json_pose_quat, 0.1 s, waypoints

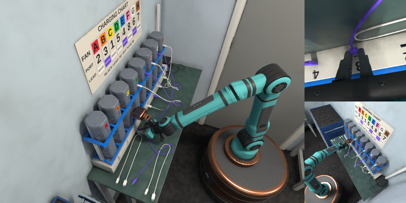R 698 425 819, 76 11 -64, -15 99 0, 15. Camera 308 947 1833, 33 -57 -75, -87 -50 0
{"arm": {"position": [0.698, 0.425, 0.819], "rotation": [0.424, -0.065, 0.903, 0.032], "gripper": 0.015}}

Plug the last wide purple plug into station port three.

{"arm": {"position": [0.701, 0.425, 0.819], "rotation": [0.432, -0.065, 0.899, 0.032], "gripper": 0.000}}
